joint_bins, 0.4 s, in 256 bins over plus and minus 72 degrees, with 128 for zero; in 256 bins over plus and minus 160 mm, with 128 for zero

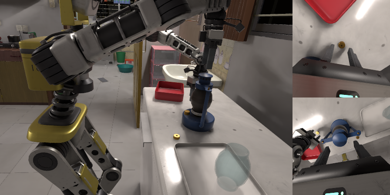R joints 118 2 -106 53 -58 96 58, 514 -10 269, -1 0 -100, -16 -99 0, 76. L joints 103 19 -128 64 -63 67 145, 563 167 45, 1 0 -100, 94 35 0, 44. Torso joints 400. Base. Camera 239 -681 412, 7 92 -40, 100 -6 5

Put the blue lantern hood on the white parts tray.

126 127 127 128 127 126 128 175 128 128 128 128 128 128 128 102 128 128 128 128
